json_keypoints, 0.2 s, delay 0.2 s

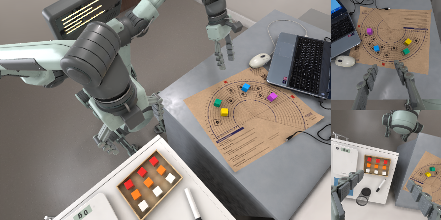R 578 -104 275, 0 0 -100, 0 100 0, 116. L 497 354 138, 41 7 -91, 14 -99 -1, 50. Camera 768 -135 663, -43 27 -86, 64 76 -8
{"right": {"points": [577.9, -104.4, 395.4, 578.1, -172.2, 275.3, 578.2, -36.2, 275.5]}, "left": {"points": [447.9, 346.4, 247.0, 501.5, 319.6, 137.3, 491.9, 389.1, 138.1]}}

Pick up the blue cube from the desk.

{"right": {"points": [578.0, -104.4, 395.3, 578.1, -172.3, 275.3, 578.2, -36.3, 275.4]}, "left": {"points": [483.6, 384.7, 175.4, 555.0, 362.4, 75.2, 542.0, 431.3, 75.2]}}
